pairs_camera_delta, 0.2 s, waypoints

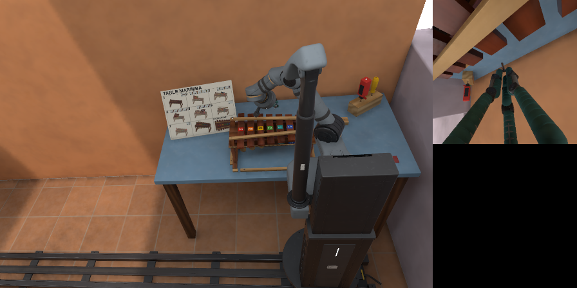R 320 -215 1665, 49 6 87, -86 20 47, 11. Base. Camera 1329, -15 -67 -73

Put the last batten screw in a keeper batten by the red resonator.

position x=-56 y=+11 z=-40 rotation rx=+9.6 ry=-1.7 rz=-7.4 grip=-3
